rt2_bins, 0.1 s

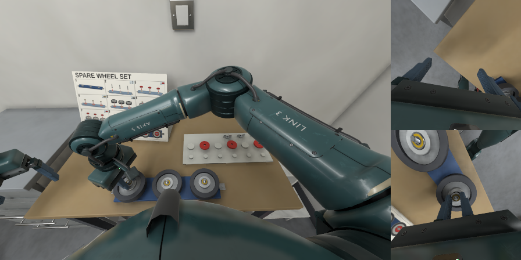R 326 169 68, -1 0 -100, -89 45 1, 21. L 336 431 105, -1 0 -100, 39 -92 0, 109. Base. Head -10 45. Camera 110 -14 482, 70 -12 -70, -17 -99 0

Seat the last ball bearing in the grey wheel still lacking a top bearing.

0 128 128 126 128 128 128 255 128 128 128 128 128 128 1 128 128 128 128 128
